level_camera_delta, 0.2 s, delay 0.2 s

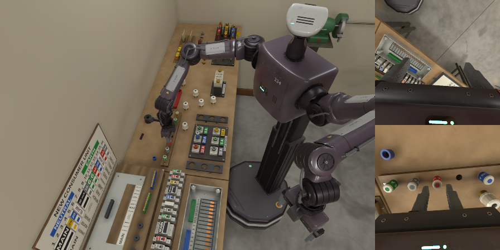R -166 1171 869, 1 100 0, 18 0 98, 34. L 283 779 260, 0 100 0, 43 0 -90, 110. Base. Camera 1249, -4 77 63, 100 5 0

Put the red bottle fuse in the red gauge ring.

R498504500500500501500 L500500501 B500500500
